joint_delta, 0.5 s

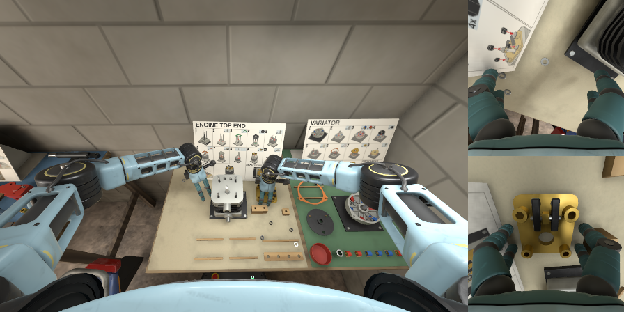R joints 64 30 -104 78 -109 60 61, 459 -145 823, -1 0 -100, -100 8 1, 97, tips 18 -57 131, 19 57 131, -19 57 131, -19 -57 131. L joints 64 33 -96 80 -109 67 -98, 483 158 863, -1 0 -100, -87 -50 1, 112, tips 19 77 124, 19 -77 124, -19 -77 124, -19 77 124. Torso joints 832. Base. Head 0 52. Camera 130 0 1526, 62 0 -79, 0 -100 0

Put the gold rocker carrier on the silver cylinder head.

R496497499494497495499493t500505501i500493501m500493501r500507501 Lt500501499i500500500m500500500 B500500500
